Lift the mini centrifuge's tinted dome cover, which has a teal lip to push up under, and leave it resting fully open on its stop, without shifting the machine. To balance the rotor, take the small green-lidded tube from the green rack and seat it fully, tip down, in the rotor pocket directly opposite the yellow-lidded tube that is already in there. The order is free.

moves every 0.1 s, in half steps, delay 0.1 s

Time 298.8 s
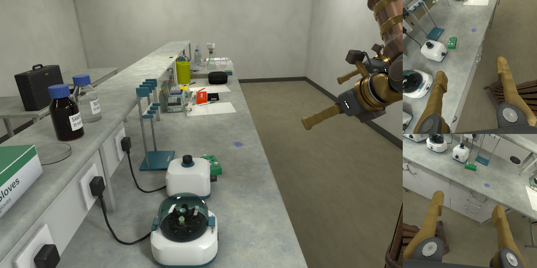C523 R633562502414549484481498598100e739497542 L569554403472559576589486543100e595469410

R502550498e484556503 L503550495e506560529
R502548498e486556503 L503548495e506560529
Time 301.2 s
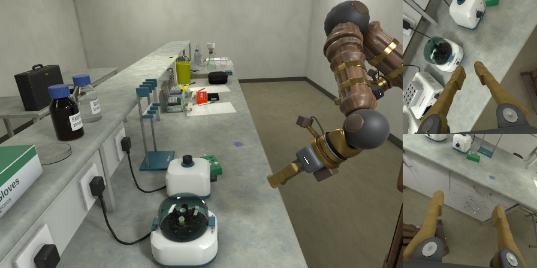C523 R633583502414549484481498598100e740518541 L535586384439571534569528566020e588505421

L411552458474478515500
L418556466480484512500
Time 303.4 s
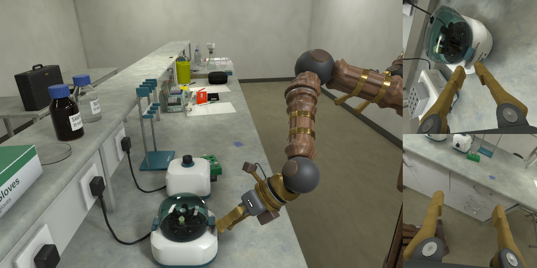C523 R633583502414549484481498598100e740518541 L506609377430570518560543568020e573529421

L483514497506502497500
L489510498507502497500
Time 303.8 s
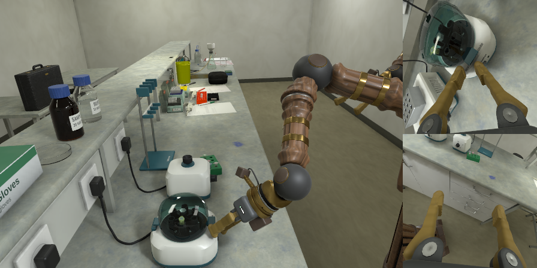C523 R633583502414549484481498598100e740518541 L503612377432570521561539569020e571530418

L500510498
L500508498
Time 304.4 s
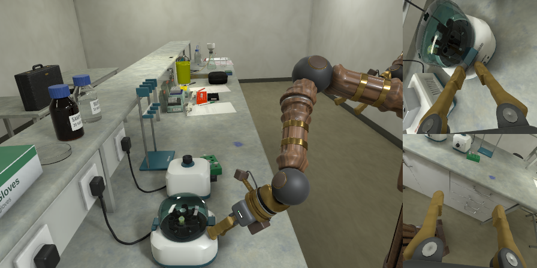C523 R633583502414549484481498598100e740518541 L503613377432570523561536570020e570531416

L500510498502490500500
L497516496504482499500
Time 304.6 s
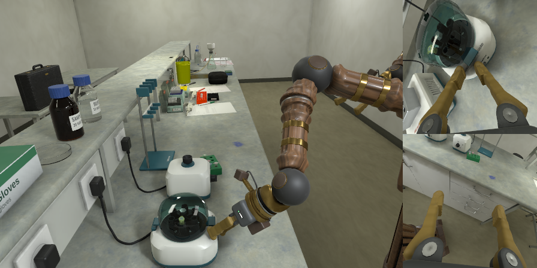C523 R633583502414549484481498598100e740518541 L503613377432570523561536571020e570531416

L495522497504478499500
L495526497506482497500
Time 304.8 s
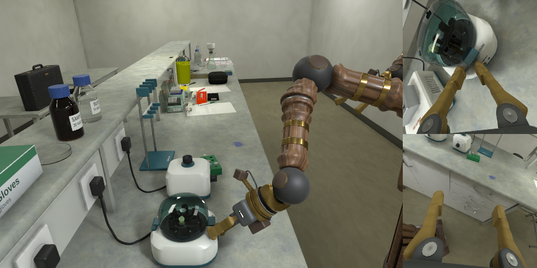C523 R634583502414549484481498598100e740518541 L503613377430569520557536574020e570531417

L495526497505484495500
L493526497505486495500
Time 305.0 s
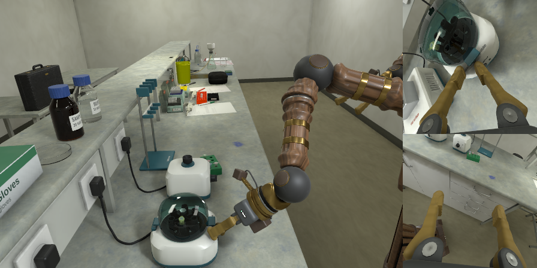C523 R634583502414549484481498598100e740518541 L503613377429568517552535578021e571531418

L491524498505486495500
L489524498507486495500
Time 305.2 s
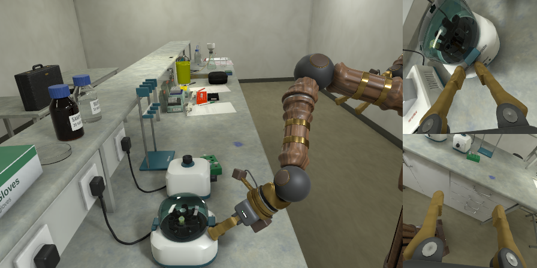C523 R634583502414549484481498598100e740518541 L503613377429568516550534579020e571530418

L489522498511488494500
L489522498513490493500
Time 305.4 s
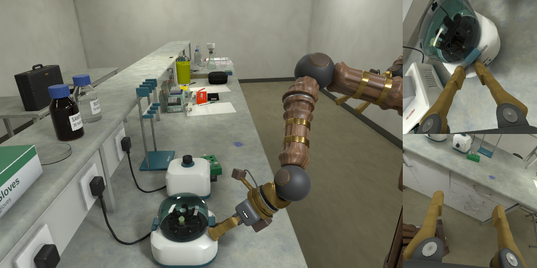C523 R634583502414549484481498598100e740518541 L503613377429568515547532582021e571530418

L488520500517494493500
L488518500519494492500
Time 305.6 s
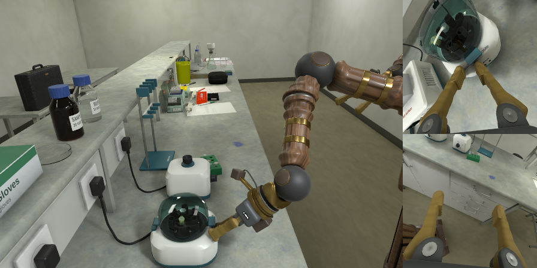C523 R634583502414549484481498598100e740518541 L503613377429569516546528584021e571529417

L488518500521494492500
L488518500523494492500e491500471
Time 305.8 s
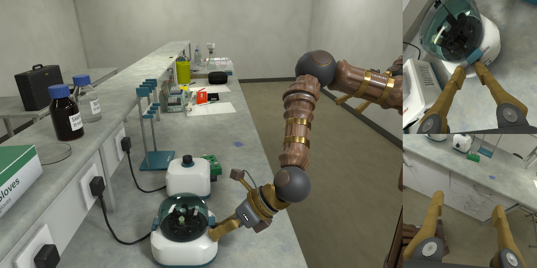C523 R634583502414549484481498598100e740518541 L503613377430569517545524586020e571528416

L488516502525496491500
L488514502527496491500
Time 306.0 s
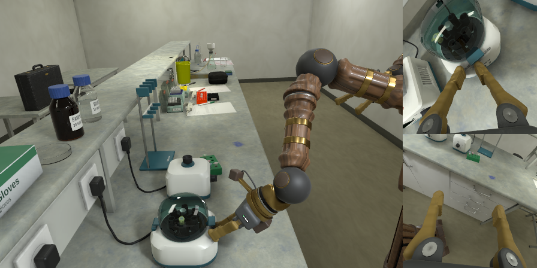C523 R634583502414549484481498598100e740518541 L503613377430569521544518588021e570526412

L492508501523498492500
L496500501
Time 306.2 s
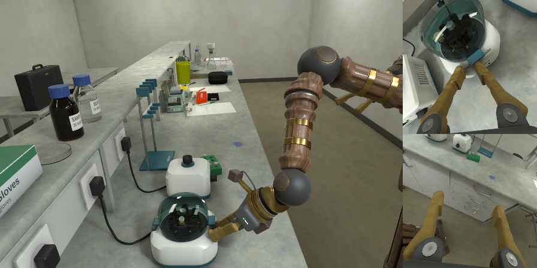C523 R634583502414549484481498598100e740518541 L503613377431569523543513589021e570525410

L500494502509506496500
L504488501506510499500
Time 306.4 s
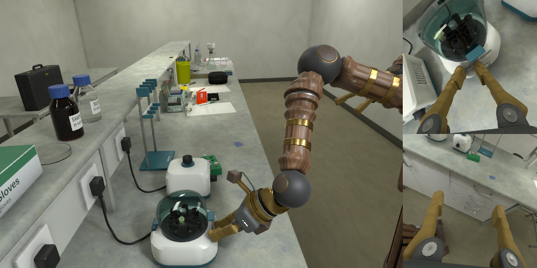C523 R633583502414549484481498598100e740518541 L503612377433569526543508590021e570524408

L504486501
L506490499
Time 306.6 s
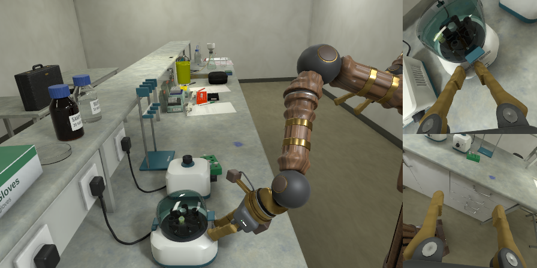C523 R633583502414549484481498598100e740518541 L503612377433569529546507589020e570524407

L506496497500504500500
L504498497500502500500
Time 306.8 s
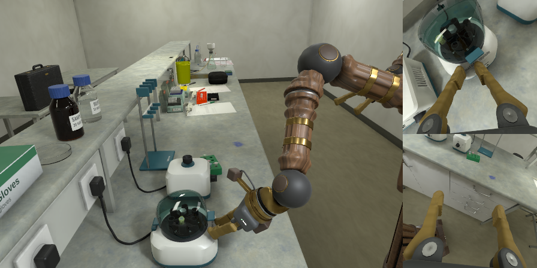C523 R633583502414549484481498598100e740518541 L503611377434569530547507588020e570523407

hold
hold
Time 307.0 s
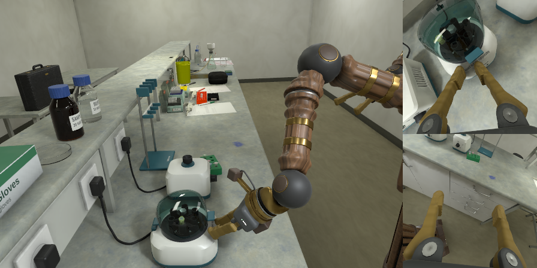C523 R633583502414549484481498598100e740518541 L503611377434569530547507588020e570523406

L504500509500498500486
L506502519
L507504529502496502500
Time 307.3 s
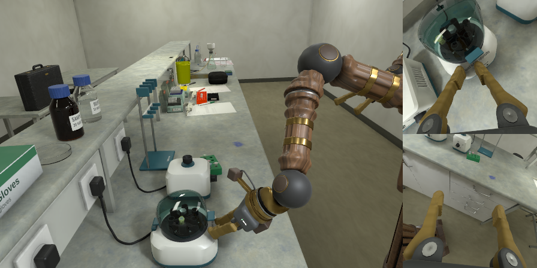C523 R633583502414549484481498598100e740518541 L503611378434569530547507588012e571523408

L510502531
L504492524502496502500
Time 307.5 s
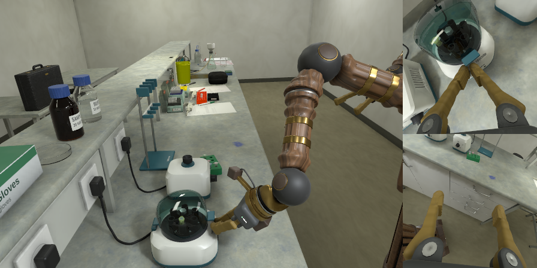C523 R633583502414549484481498598100e740518541 L503611381433568530546507588002e571522410

L499482516502496502500
L492466510502494502500
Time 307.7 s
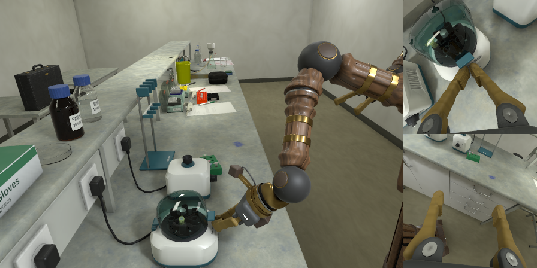C523 R633583502414549484481498598100e740518541 L504611383433568529545507589002e572522411

L489456504502494502500
L482440501502490502500
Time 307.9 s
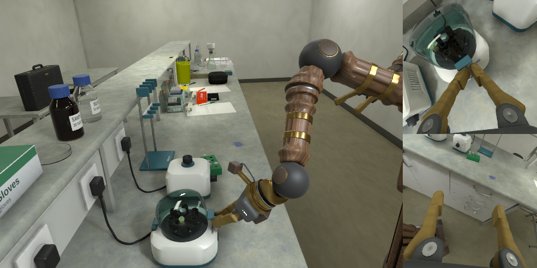C523 R633583502414549484481498598100e740518541 L503608384432567529544506590002e573520412

L476428500505488503500e524466518
L462414501505484503500e525464516
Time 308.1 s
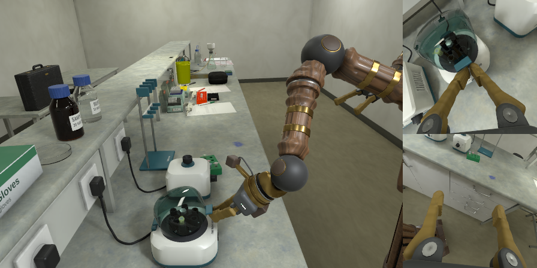C523 R633583502414549484481498598100e740518541 L502605384431567528542506591002e574518412

L449408499505482505500
L435408500505482505500
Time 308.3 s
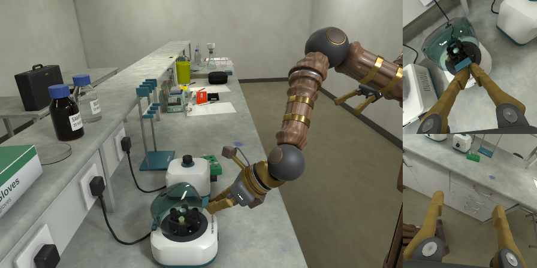C523 R633583502414549484481498598100e740518541 L499598384429566526538505592002e577514413

L425414500507482505500
L417424501507482505500
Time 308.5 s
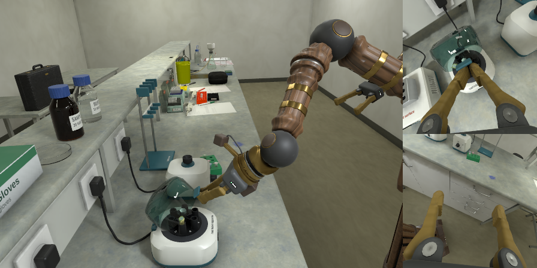C523 R633583502414549484481498598100e740518541 L494591384427565523533504594002e579511413

L414438500507482505500
L419454501505484505500
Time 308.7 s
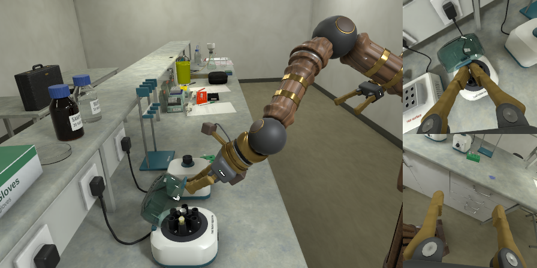C523 R633583502414549484481498598100e740518541 L485583385425563520527502596002e579510412

L427466499505488503500
L439478499503492504500
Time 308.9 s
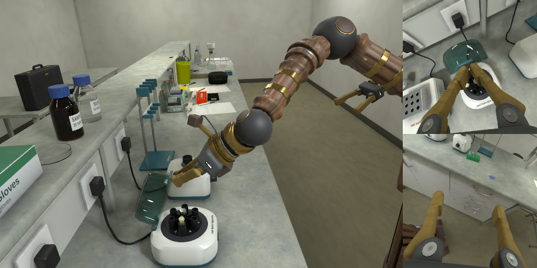C523 R633583502414549484481498598100e740518541 L478579385424562517523501597002e578511411

L449486499
L461490499
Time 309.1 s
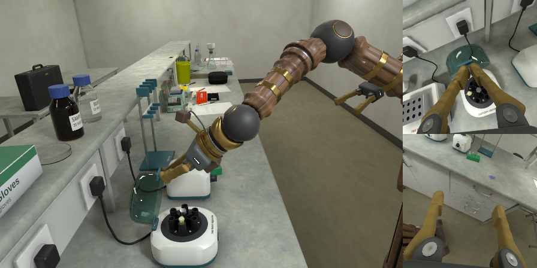C523 R633583502414549484481498598100e740518541 L473578385423562516521500598002e576513409

L469494500500498500500
L475496499
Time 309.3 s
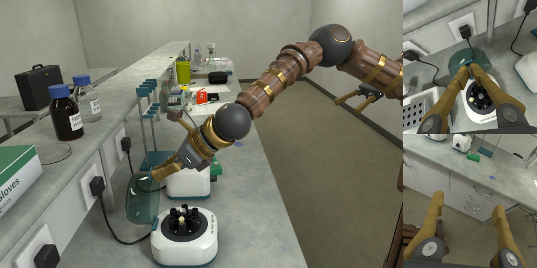C523 R633583502414549484481498598100e740518541 L470577385423562516520500598002e575514409

L479498498
hold
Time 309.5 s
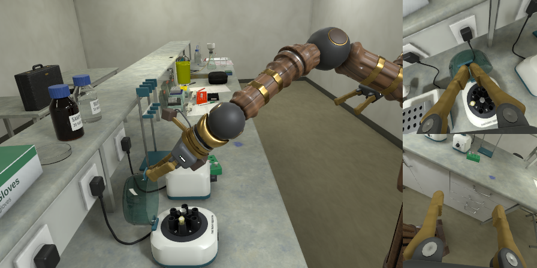C523 R633583502414549484481498598100e740518541 L467577386423562516520500598002e574516408

hold
hold
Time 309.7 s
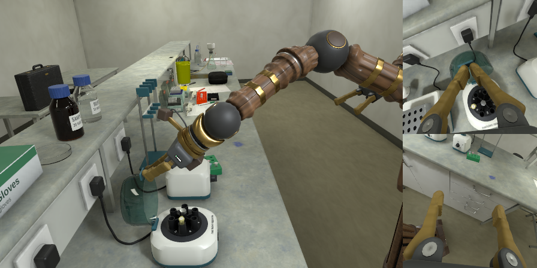C523 R633583502414549484481498598100e740518541 L466577385423562516520500598002e573517407

L504498497
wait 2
L522498498
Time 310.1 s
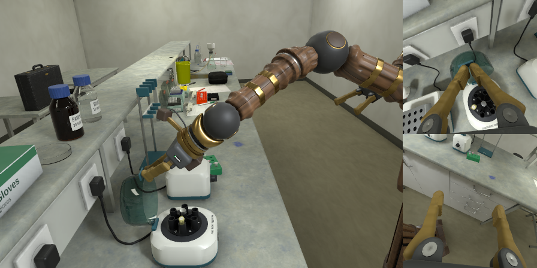C523 R633583502414549484481498598100e740518541 L466577385423562516520500598002e573517407

L545496500500500500528
L575496510500500498500
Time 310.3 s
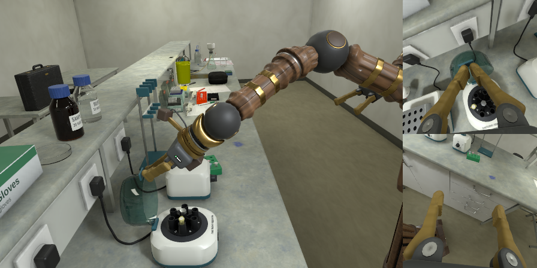C523 R633583502414549484481498598100e740518541 L468577385423562516520500598003e574515408

L595498529499498494500
L595506560498496488500
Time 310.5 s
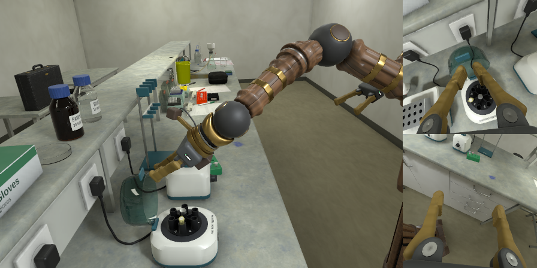C523 R633583502414549484481498598100e740518541 L475576387423562515519500598030e578511412

L586514590497494482500e554488592
L572520611496494478500
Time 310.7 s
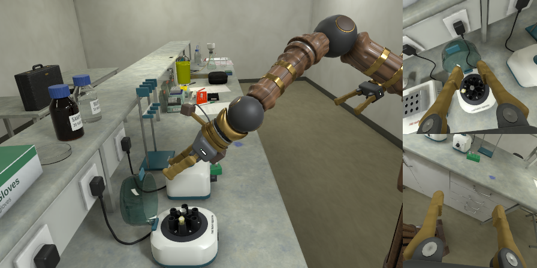C523 R633583502414549484481498598100e740518541 L482577393425565514518500598030e583508419

L564524622498492476500
L554524628498492476500
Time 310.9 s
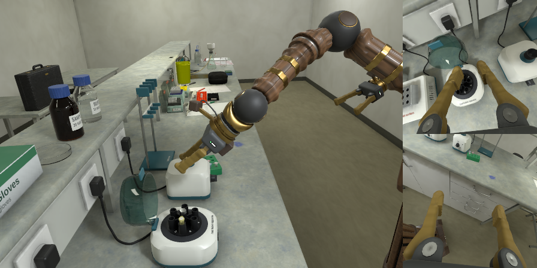C523 R633583502414549484481498598100e740518541 L486579401428569512516500599030e586507422

L551526629498492478500
L543524630496492480500
